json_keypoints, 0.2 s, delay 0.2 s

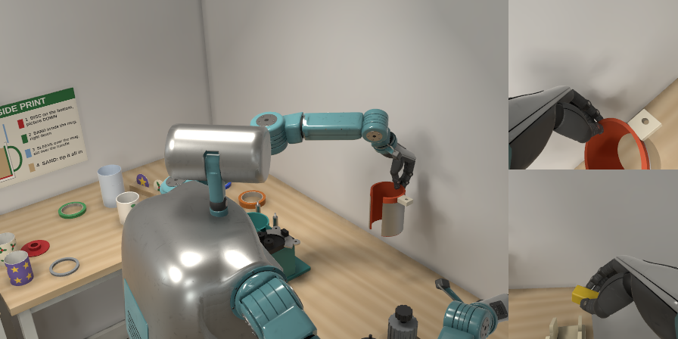R 538 -302 241, 29 59 -75, 95 -25 17, 19, tips 15 29 124, 21 63 126, 4 63 125. L 666 166 293, -6 -1 -100, -98 -16 6, 0, tips 15 -39 124, 24 -52 125, 6 -52 125. Base. Camera -317 -1038 1172, 36 80 -47, 90 -43 -5
{"right": {"points": [502.6, -372.6, 331.6, 519.2, -297.1, 237.7, 556.2, -307.0, 244.3], "thumb": [15.5, 28.8, 124.2], "index": [20.7, 62.7, 125.6], "middle": [4.4, 62.6, 125.4]}, "left": {"points": [673.4, 166.5, 412.9, 655.8, 164.3, 293.8, 675.5, 167.5, 292.5], "thumb": [15.2, -38.8, 123.7], "index": [24.1, -52.1, 125.4], "middle": [6.5, -52.1, 125.2]}, "base": [0.0, 0.0, 0.000]}

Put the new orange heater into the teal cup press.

{"right": {"points": [502.4, -371.6, 332.6, 526.1, -298.1, 240.0, 548.9, -304.2, 244.1], "thumb": [16.0, 44.8, 119.2], "index": [20.2, 52.8, 122.6], "middle": [4.7, 56.3, 123.2]}, "left": {"points": [613.8, 244.2, 428.2, 594.9, 242.4, 309.3, 614.9, 244.3, 307.8], "thumb": [21.8, -79.7, 97.5], "index": [17.5, -29.2, 113.1], "middle": [4.5, -31.2, 110.8]}}
